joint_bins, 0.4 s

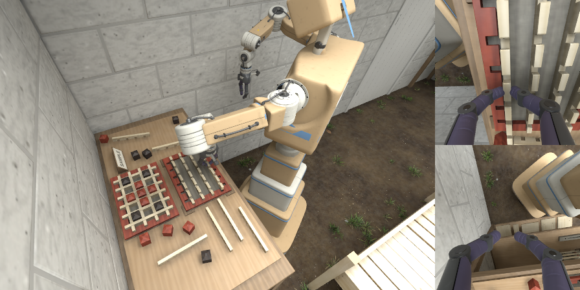R joints 104 14 -110 104 -71 8 40, 360 -136 981, 0 0 -100, -76 65 0, 20, tips 0 -19 146, 0 18 147. L joints 87 59 -122 124 -51 -24 28, 291 321 864, 13 -9 -99, 48 88 -2, 6, tips 0 11 145, 0 -11 146. Torso joints 577. Base. Camera -111 870 1718, 37 -58 -73, -84 -55 1

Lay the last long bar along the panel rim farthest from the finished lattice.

128 128 128 128 128 128 128 42 128 128 128 128 128 128 125 127 127 126 130 125 126 0 128 128 128 128 128 128 128 128 128 128
